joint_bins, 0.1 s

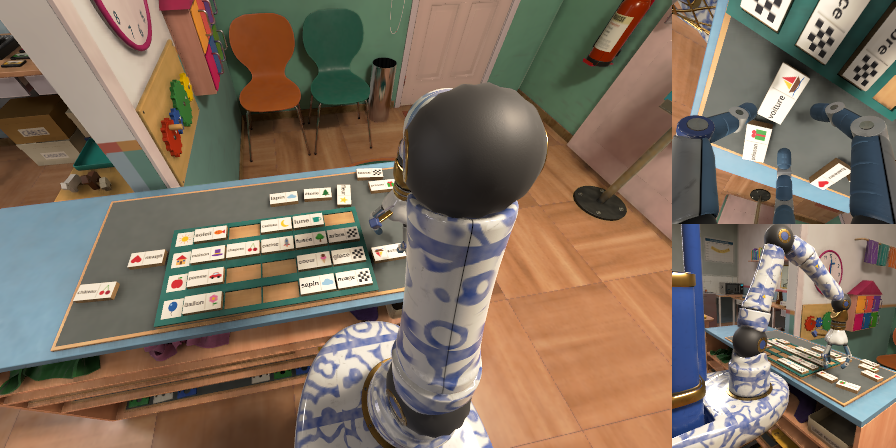R joints -16 13 -33 123 10 48 -23, 406 -85 80, -1 0 -100, 100 0 -1, 65, tips 0 -41 147, 35 20 146, -35 21 147. Torso joints 496. Base. Camera 14 137 663, 61 -11 -79, -18 -98 0

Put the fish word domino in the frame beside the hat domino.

128 128 128 128 128 128 128 117 128 128 128 128 128 128 128 128 128 128 128 110 128
